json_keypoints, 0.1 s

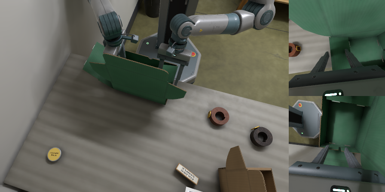R 520 -165 892, -3 0 -100, 100 -3 -3, 66. L 551 71 888, 42 -1 -91, -3 -100 0, 69. Base. Camera 962 92 1686, -36 -11 -92, -29 96 0
{"right": {"points": [524.3, -165.3, 1011.8, 477.4, -163.8, 893.3, 563.4, -166.2, 890.5]}, "left": {"points": [500.5, 72.3, 997.0, 550.3, 26.7, 888.2, 552.7, 115.7, 888.4]}, "base": [0.0, 0.0, 0.000]}

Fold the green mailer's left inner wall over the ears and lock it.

{"right": {"points": [522.4, -166.4, 1001.9, 474.7, -164.8, 883.6, 561.1, -167.3, 880.4]}, "left": {"points": [500.1, 66.4, 958.2, 550.0, 27.5, 849.6, 552.2, 102.0, 849.5]}, "base": [0.0, -0.1, 0.000]}
